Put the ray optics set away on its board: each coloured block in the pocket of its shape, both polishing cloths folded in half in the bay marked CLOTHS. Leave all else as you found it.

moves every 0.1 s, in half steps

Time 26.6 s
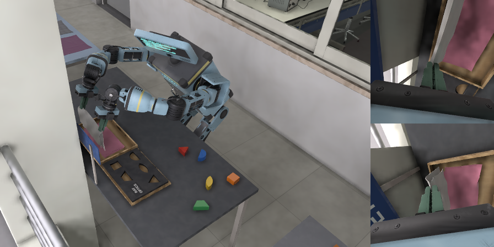C540 R378803620469592475571540557003e407768709 L412803577468591475572541557002e505769590

R476502449496500506500 L483500450495498504500
R484502466 L488500466
R491502485 L494500483
R494502496498500501500
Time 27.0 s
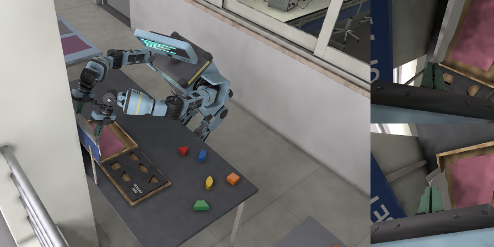C540 R375803612467590473570543557003e413769700 L409803569466590473570543557002e502770592

L498500501
hold
hold
hold
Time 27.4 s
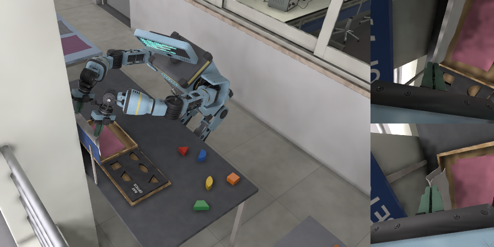C540 R375803612467590472570543556003e413769700 L409803569466590473570543557002e502770592

R504516505 L506516504
R509532509 L511532508
R516544515 L515544513
R522548518 L523548516
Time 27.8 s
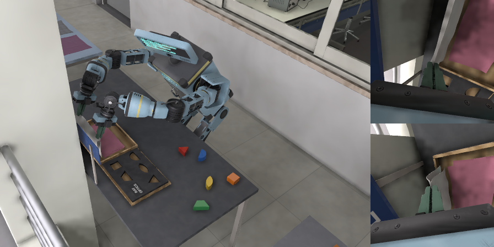C540 R377809614466590472570543556003e409772704 L411809571466590473570543557002e505773589

R528548522 L528548522
R532544525 L532544525e535518475
R533542529 L534542526e535512477
R534542530 L534542526500500500500
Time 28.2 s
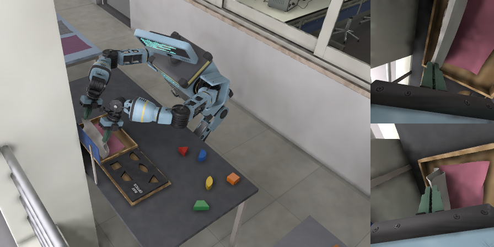C540 R384819619467590472570544556003e404776711 L418819576466590473570543557002e512778583

R534540530 L535542528
R536540530 L535540528
R536540530 L535540528500500500500
R536540530 L535540528
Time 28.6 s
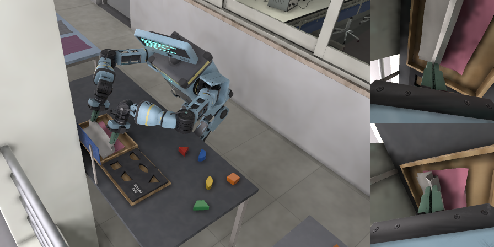C540 R392828625467590472570544556003e400779718 L426828583466590473570543556002e519782579

R536536530 L536536530
R536532530 L536532530
R530522526 L532524525500500500500e520504491
R523514520e496498511 L524516518
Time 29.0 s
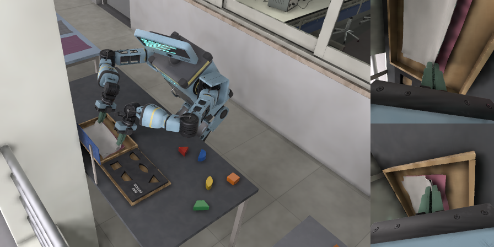C540 R399835631467590472570544556003e398782722 L433835589466590473570543557002e524785577

R511506510501500502500 L513504509
R504500503
L502504499
hold
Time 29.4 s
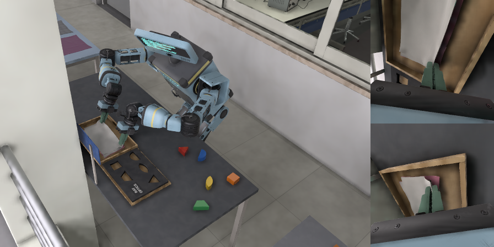C540 R401836633466590472570544556003e398781722 L435836590466590473570543557002e525784576

R500500500500500500515 L500500500500500500516
hold
R500500500
hold
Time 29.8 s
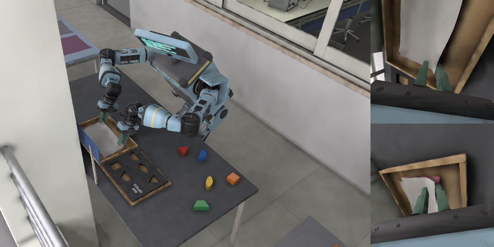C540 R401836633466590472570544556018e398781722 L435836590466590473570543557018e525784576

hold
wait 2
R510494507 L508494507
R520484515 L518486516
R528466522 L528472522
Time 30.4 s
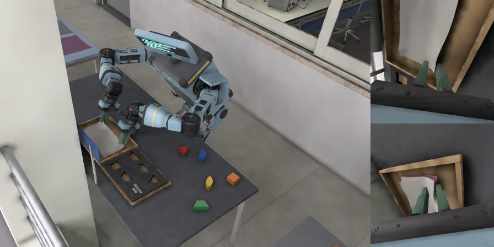C540 R403834634466590472570544557018e398781723 L437834592466590473570543557018e526784576

R533450529 L538460529
R540430539503500496500 L556446534502500499500
R542416551504500494509 L575440533505500496506
R521436578507500492500 L595460515507500490500
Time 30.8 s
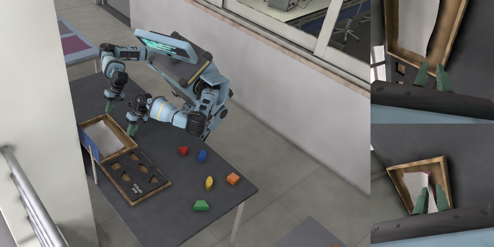C540 R411820643468591473571542557023e397773728 L449823598467591474571542557024e533779574

R498468605512500488527 L613488496509500487514
R483490619515500484500e483494605 L618504484514500482500
R478498623516500482532 L621510481515500480515
R477502626515500480500 L622510482515500480500
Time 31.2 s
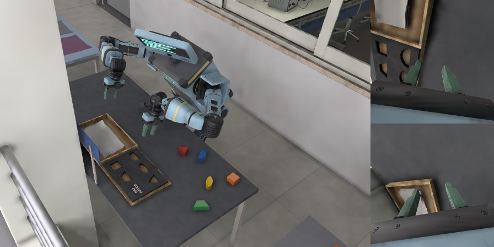C540 R409815667478596482574529560064e394771749 L474822596478596482575529560052e554779571

R477504626517500479531 L624510482517500479515e609504506
R477504626517500481500 L624508482517500479500e611506514
R476502624516500482523 L624508482515500480510e608512522
R477502621514500482500 L619508482514500482500e605516530
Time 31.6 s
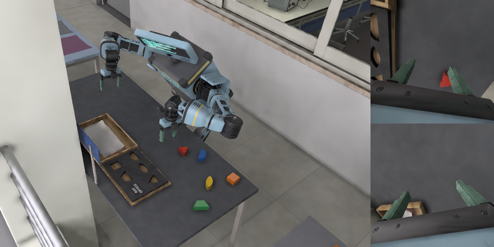C540 R405816691490599491577513562102e396775774 L498824593490599492577513562074e579781574

R479502616513500485500 L613508482513500485500e598516536
R482502593509500491500 L591506486508500489500e579514536
R486502564506500495500 L562504491506500493500e553508528
R491502533 L531502494
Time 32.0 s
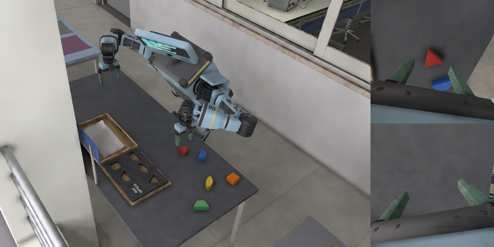C540 R400816715499600499578501563110e402778791 L521825590499600500578501562076e596784582

R496500511 L509502496501500497500
hold
hold
L501520502
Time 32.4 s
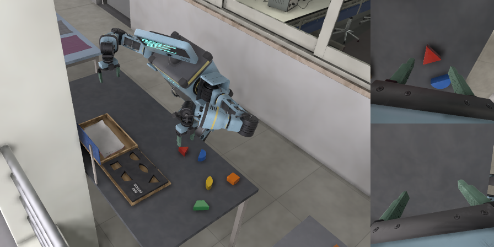C540 R400816716500600499578501563110e402779792 L522825589500600500578500562076e597784582

L501542502
L503554501
L503556501
L501546502
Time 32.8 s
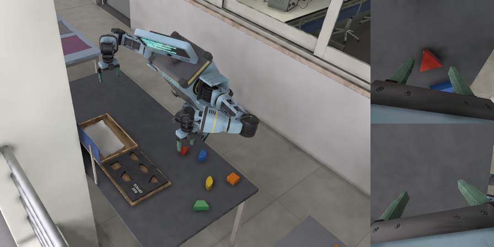C540 R400816716500600499578501563110e402779792 L522836590500600500578500562076e599786583

L500532500
L500516500
hold
hold
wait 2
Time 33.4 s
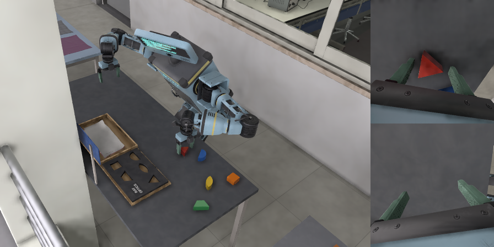C540 R400816716500600499578501563110e402779792 L522840590500600500578500562076e599787583

L500500500500502500460
L500500500500502500460
L500500500500500500466
hold
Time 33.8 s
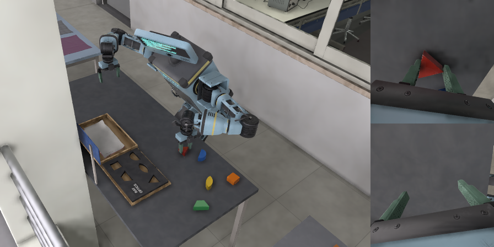C540 R400816716500600499578501563110e402779792 L522840590500600500579500562047e599787583

hold
hold
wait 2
L500478500
L499452498500498500500
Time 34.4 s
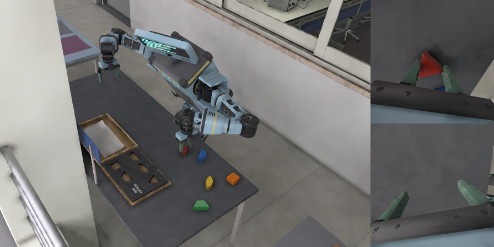C540 R400816716500600499578501563110e402779792 L522837590500600500578500562047e599786583

L491428486500490500500
L480420472500482500500
L462440447500470500500
Re502500499 L446470424500460500500e445484473
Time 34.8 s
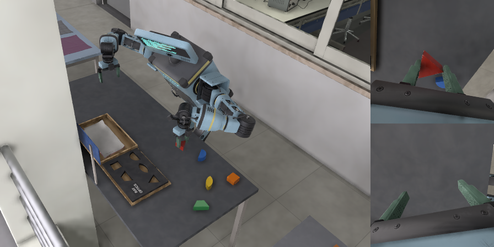C540 R400816716500600499578501563110e402779792 L516823581500600500566500575047e593784580

L440488413500452500500e438486472
L439492412498446501500e434490473
L440498411498444501500e433492476
L440500409498444501500e433490480
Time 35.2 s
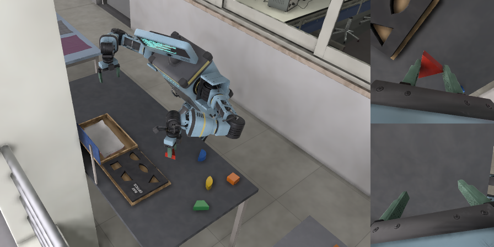C540 R400816716500600499578501563110e402779791 L504821564500600501536499593047e579782574

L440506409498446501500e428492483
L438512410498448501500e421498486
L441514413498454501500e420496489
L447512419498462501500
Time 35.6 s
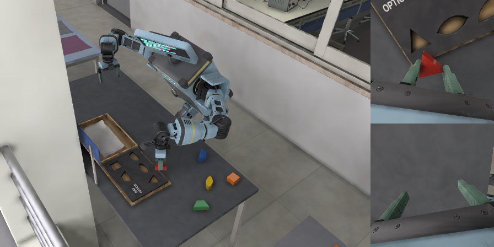C540 R400816716500600499578501563110e402779791 L489824542500600502495498600047e561780571

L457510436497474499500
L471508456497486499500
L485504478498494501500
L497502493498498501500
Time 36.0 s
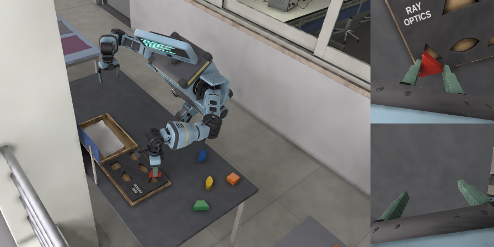C540 R400816716500600499578501563110e402779791 L484825534500600501485499599047e550780571

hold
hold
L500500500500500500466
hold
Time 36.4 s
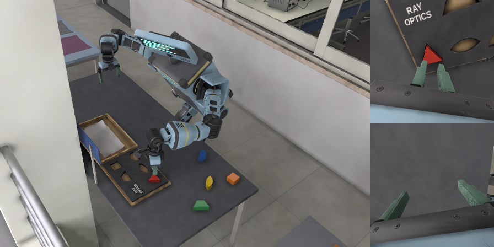C540 R400816716500600499578501563110e402779791 L484825534500600500485500599017e550780571

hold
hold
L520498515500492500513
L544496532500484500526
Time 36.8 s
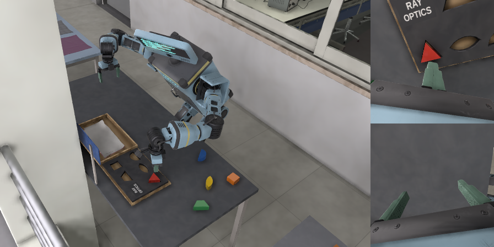C540 R400816716500600499578500563110e402779791 L485825535500600500482500598000e553780571

L569492549498472501500
L586490561500460500525e606500510
L594488569501450502500
L594488573501444502513
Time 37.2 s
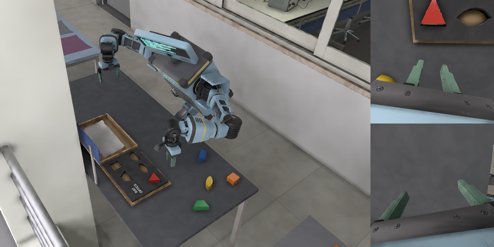C540 R400816716500600499578500563110e402779791 L506822550499600499451500587045e575781573

L596494572502440499500
L595500570502438499511
L598508571503440501500
L596512572501442502500
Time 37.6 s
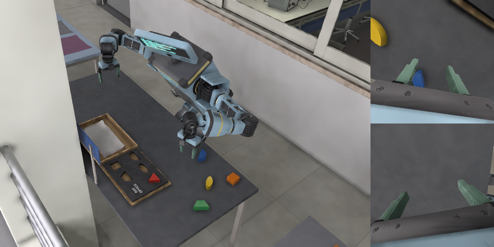C540 R400816716500600499578500563110e402779791 L527823566500600499417500557062e597784582

L595512570502448499500
L589512567502456499500e584520567
Re500494500 L569512554502468499500e566520560
L548508537503482501500e543516544
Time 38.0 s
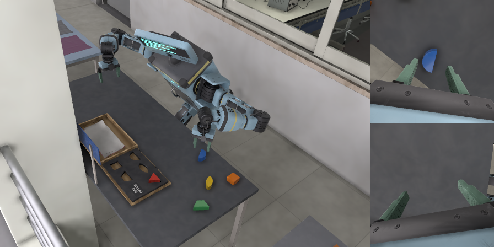C540 R400815716500600499578501563110e402779791 L544825579500600499405500530062e615788596

L526504517502492499500
hold
L500500500500500500500
hold
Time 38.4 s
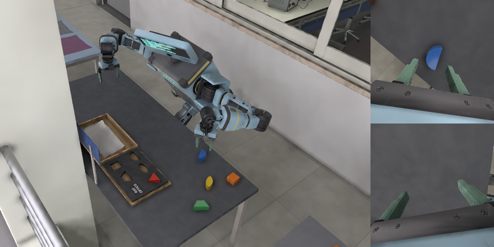C540 R400816716500600499578500563110e402779792 L546826580500600500404500528062e618789599

L500502500
L500518500
L499538503500502500500
L499552503
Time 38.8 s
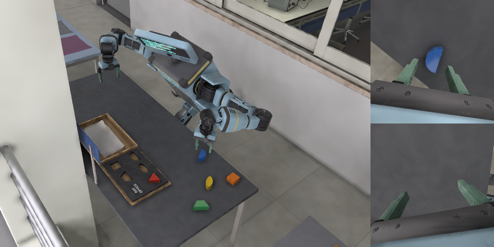C540 R400816716500600499578501563110e402779792 L546831581500600500404500529062e619789600

L500556500500502500500
L500546500
L500530500
L500514500
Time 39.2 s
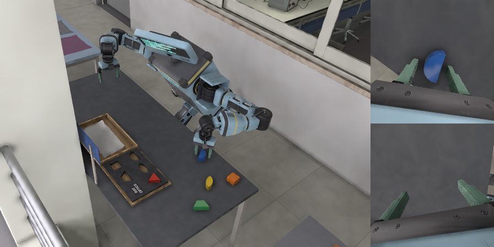C540 R400816716500600499578501563110e402779792 L546840581500600500404500530062e620789601

hold
hold
L500500500500500500460
L500500500500500500460
L500500500500500500465
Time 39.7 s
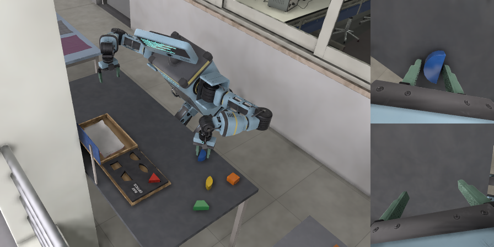C540 R400816716500600499578501563110e402779792 L546840581500600500404500530041e620789602

hold
hold
hold
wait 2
L500476500
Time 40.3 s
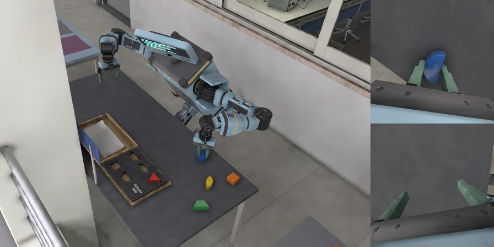C540 R400816716500600499578501563110e402779792 L546839581500600500404500530033e620789602

L497450499500502500500e494504492
L481430498500514500500e477502473
L461420496500530500500e457494450
L428442492500546500500
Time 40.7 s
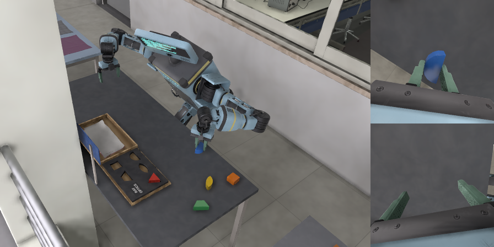C540 R400816716500600499578501563110e402778792 L540824580499600500411500545033e615789596

L402474489501558497500
L390490487501570497500
L389494486500576500500
L392494487499578503500
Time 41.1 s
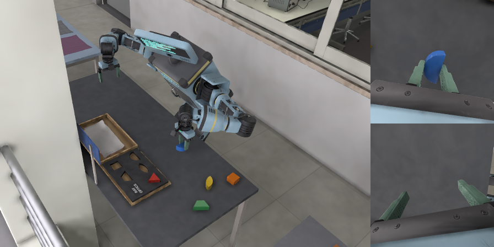C540 R400816716500600499578501563110e402779792 L516822577501600500446500584033e594783580

L396494489498580501500
L399496488500580500500e402486466
L399502488500580500500e404486474
L399506488500582500500e403488481
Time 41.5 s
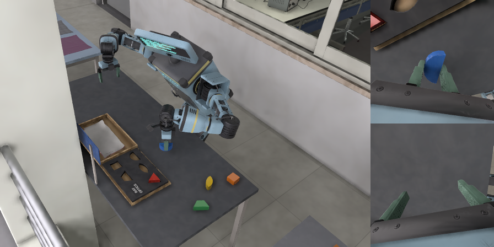C540 R400816716500600499578501563110e402778792 L494822574500600501505499600033e572780573

L397506488498582501500e404494488
R500500500 L395506488498578501500e398496495
L392508487500574500500e394500501
L392508487500566500500e396496509
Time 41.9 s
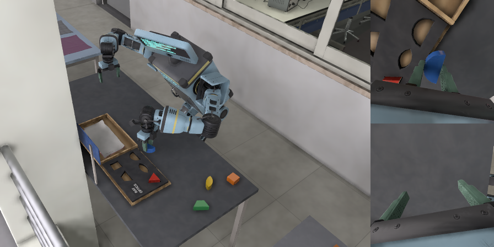C540 R400816716500600500578500563110e402779792 L470823572501600501559499581033e549779571

L401510487498554501500
L422506490498538501500
L448506493500524500500
L475502494
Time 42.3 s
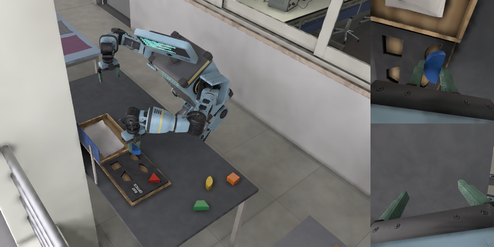C540 R400816716500600499578500563110e402778792 L455825570501600501578499563033e531779575

L495500498498502501500
hold
hold
L498518501500500496500
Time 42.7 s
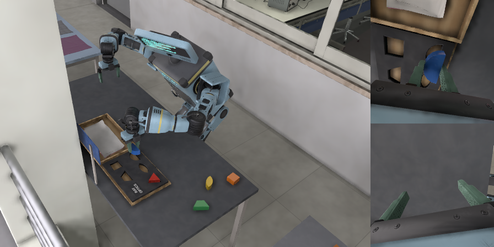C540 R400816716500600499578501563110e403778792 L455825570501600500578500563033e531779575

L499536503498500492500
L500540504
L499532503499498498500
L500524500
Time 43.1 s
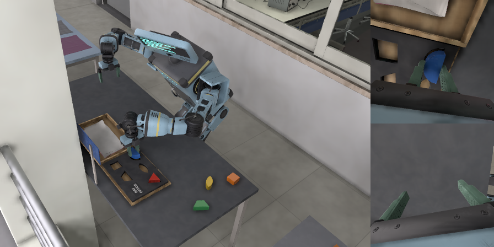C540 R400816716500600499578501563110e403778792 L455833570504600499577497563033e529783575

L500518500
L500516500
L500516500
L500510500
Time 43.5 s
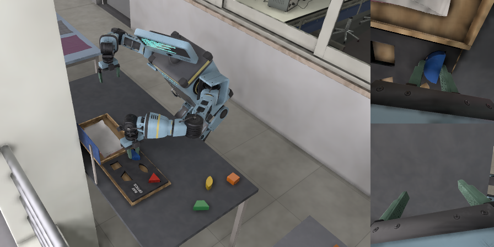C540 R400816716500600499578501563110e403778792 L454837571504600499577497563033e529785575

hold
hold
L500500500500500500517
hold
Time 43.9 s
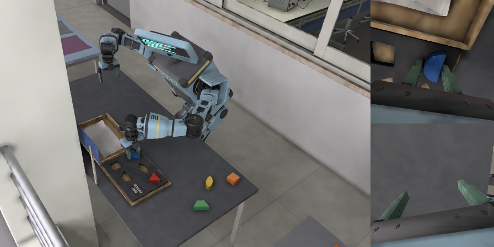C540 R400816716500600499578501563110e403778792 L454837571504600499577497563049e529785575

hold
hold
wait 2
L500476500
L506452499500502500500e506470499
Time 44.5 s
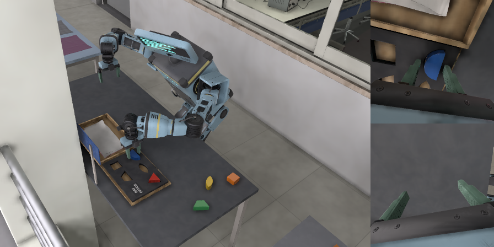C540 R400816716500600499578501563110e403778792 L454833570504600499578497563050e529784575

L532438492500504500500
L564442481500508500500
L587462474500514500500
L602484472500518500500
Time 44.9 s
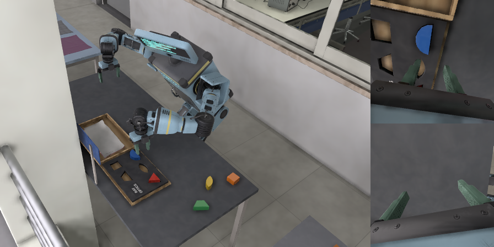C540 R400816716500600499578501563110e402779792 L470823566504600498582498557050e541779572

L607494470502522499500
L609496469502526499504
L607496470500526500500e601504503
L607496470501528502500e603502512
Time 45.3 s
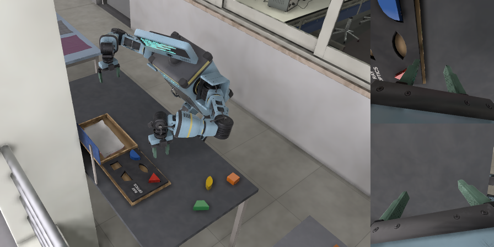C540 R400816716500600499578501563110e402779792 L493822560503600498592499540054e564780572

L607496470503530501500
L609498469502530499505
L608502471502530499500
L608506471502528499500
